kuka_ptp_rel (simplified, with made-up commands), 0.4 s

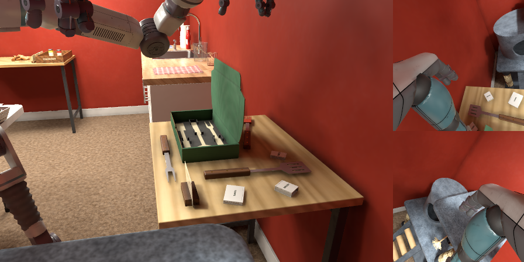R joints 105 20 -69 115 61 -109 83, 595 88 493, 0 1 -100, 100 0 0, 119, tips 21 -14 152, 30 130 154, 6 130 155. L joints 23 68 38 106 73 -102 2, 499 660 501, 0 0 -100, -100 0 0, 119, tips 21 14 152, 30 -130 154, 6 -130 154. Torso joints 535. Base. Camera 1024 -87 502, -63 67 -38, 73 69 -1

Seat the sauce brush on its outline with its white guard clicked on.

R: PTP_REL {A1 -0.09, A2 0.25, A3 0.05, A4 0.01, A5 0.00, A6 0.16, A7 -0.16}
L: PTP_REL {A1 0.11, A2 0.19, A3 -0.35, A4 0.11, A5 0.06, A6 0.13, A7 0.27}
SET_base({forward 0.7, left 44.5, turn_left 2.19})
